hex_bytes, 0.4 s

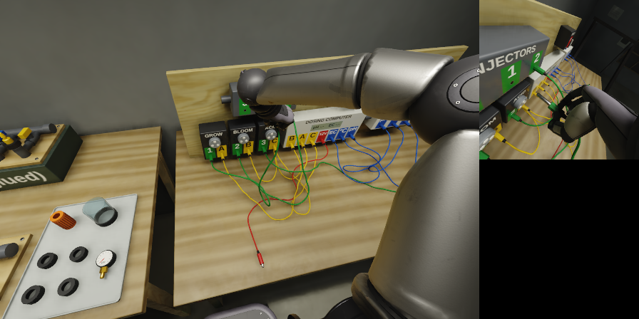R 101 355 453, -13 93 34, 98 7 17, 0, tips 15 32 90, 15 52 91, 5 38 53, -9 36 47. Base. Head -12 48. Camera 603, 0 74 67, 100 0 0

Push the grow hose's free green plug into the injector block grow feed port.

99480A8FA82566577AFFF800800800800800800800800800800800800800800800800800
